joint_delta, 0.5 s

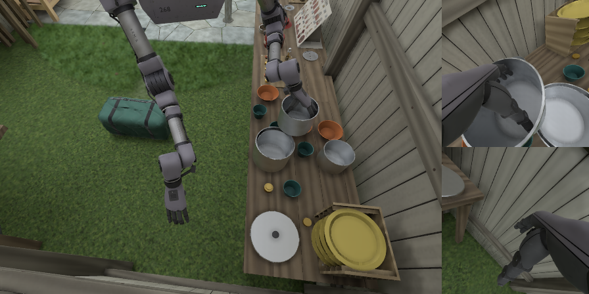R joints 25 -15 45 -27 -35 19, 606 -118 980, 1 -1 -100, 100 0 1, 96, tips 15 -12 123, 26 105 124, 5 106 125, -16 106 122, -40 102 103. L joints -35 31 121 -5 -69 91, 294 431 1079, 13 -20 -97, -43 -89 12, 96, tips 19 5 124, 28 -123 113, 5 -125 114, -18 -125 109, -43 -115 94. Torso joints 754. Base. Camera 868 12 1867, -51 6 -86, 15 99 -2

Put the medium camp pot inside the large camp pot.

R500500499500500500500t500500500 L636273447439513171500t504548462i502479483m500482488r500500500l497490487 B500500500
